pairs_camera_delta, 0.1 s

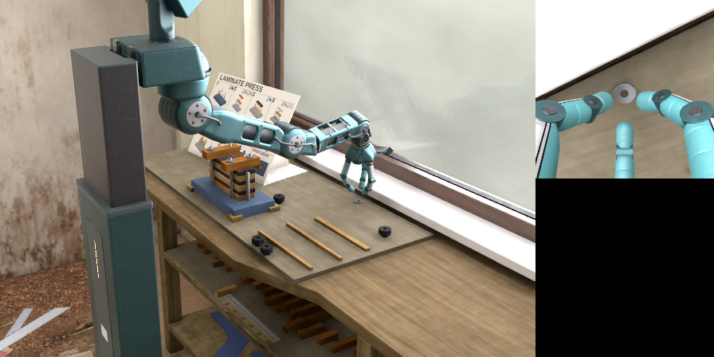R 291 29 2249, 0 93 37, -41 34 -85, 29, tips 0 -23 152, 19 11 153, -20 11 152. Base. Camera 926, 0 -93 -37

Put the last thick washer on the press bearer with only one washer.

position x=+0 y=+0 z=+1 rotation rx=-0.2 ry=+0.0 rz=+0.0 grip=-1 thumb thumb_x=+0 thumb_y=+0 thumb_z=+0 index index_x=+0 index_y=+0 index_z=+0 middle middle_x=+0 middle_y=+0 middle_z=+0 | base forward=+0 left=+0 turn_left=+0.0
